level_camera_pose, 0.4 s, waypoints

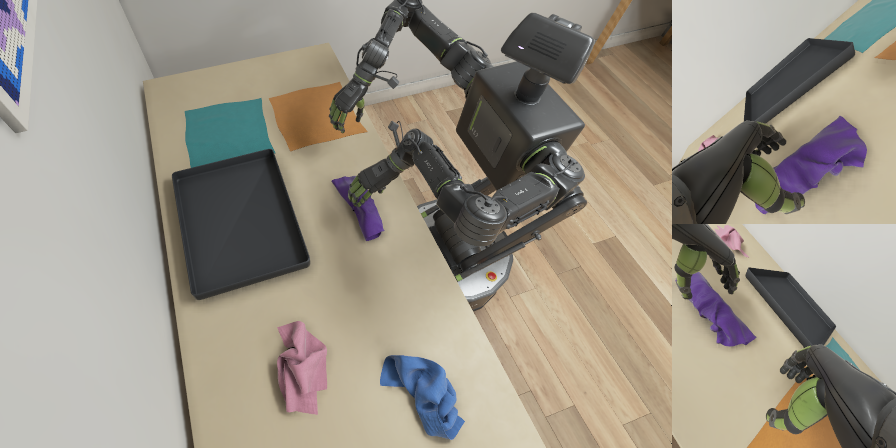R 49 946 959, 1 100 -1, -77 0 -63, 54, tips 15 13 124, 21 82 125, 4 82 125, -13 82 122, -27 84 109. L 97 984 712, -9 100 -2, 94 9 33, 74, tips 15 -2 124, 21 -92 125, 4 -91 125, -12 -92 122, -27 -91 109. Base. Camera 1835, 0 85 52, 100 0 0
R512736490501600499423500437054t500500500i500500500m500500500r500500500l500500500 L524746428491600498594509533074t500500500i500500500m500500500r500500500l500500500 B500500500

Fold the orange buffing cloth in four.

R512737490501600499423500437054i499500500 L525739427494600499594506533074l499497499
